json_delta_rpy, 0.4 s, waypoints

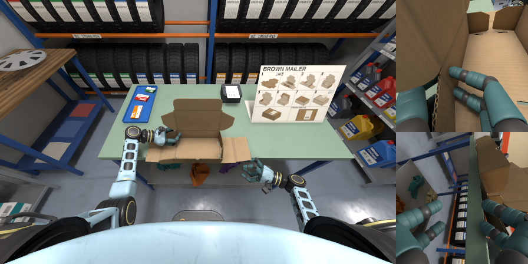R 356 -225 847, 41 89 -18, 25 8 96, 52, tips 18 -34 117, 19 34 117, -19 34 117, -19 -34 117. L 494 92 909, 22 -89 -41, -97 -16 -17, 0, tips 19 -12 120, 19 -23 129, -19 -19 129, -19 -8 123. Base. Head 0 55. Camera 121 -2 1489, 58 0 -82, 0 -100 0

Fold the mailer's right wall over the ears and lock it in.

{"right": {"position": {"x": 12.3, "y": 10.6, "z": 69.3}, "rotation": {"roll": -5.3, "pitch": 3.2, "yaw": 14.3}, "thumb": {"thumb_x": 0.0, "thumb_y": -0.1, "thumb_z": -0.1}, "index": {"index_x": 0.0, "index_y": 0.5, "index_z": -0.1}, "middle": {"middle_x": 0.0, "middle_y": 0.3, "middle_z": 0.0}, "ring": {"ring_x": 0.0, "ring_y": -0.1, "ring_z": -0.1}}, "left": {"position": {"x": -2.2, "y": -0.5, "z": -9.8}, "rotation": {"roll": 0.6, "pitch": 1.3, "yaw": -0.4}, "thumb": {"thumb_x": -0.2, "thumb_y": -3.5, "thumb_z": -1.9}, "index": {"index_x": 0.0, "index_y": 26.0, "index_z": -11.4}, "middle": {"middle_x": 0.0, "middle_y": 28.1, "middle_z": -14.2}, "ring": {"ring_x": 0.0, "ring_y": -17.7, "ring_z": -14.6}}, "base": {"forward": -0.1, "left": 0.2, "turn_left": 0.0}}
